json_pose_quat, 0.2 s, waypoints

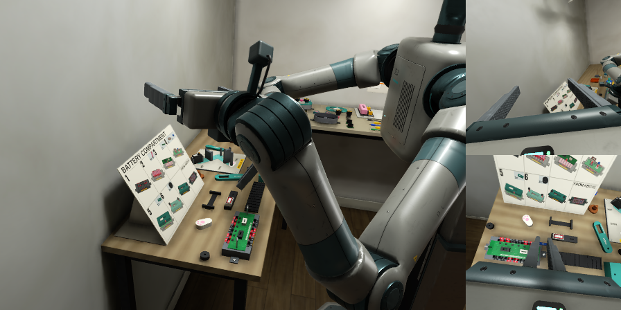R 546 -50 992, 51 -7 -86, -13 -99 0, 19. L 641 348 1398, 56 -83 -7, -83 -55 -13, 128. Camera 519 934 1556, 6 -90 -42, -100 -8 4
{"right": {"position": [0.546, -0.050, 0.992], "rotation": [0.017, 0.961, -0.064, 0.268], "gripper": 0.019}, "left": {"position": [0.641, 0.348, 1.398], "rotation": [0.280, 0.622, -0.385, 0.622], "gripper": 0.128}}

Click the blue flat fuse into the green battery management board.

{"right": {"position": [0.531, 0.005, 0.975], "rotation": [0.017, 0.961, -0.060, 0.268], "gripper": 0.000}, "left": {"position": [0.641, 0.349, 1.398], "rotation": [0.279, 0.622, -0.385, 0.622]}}
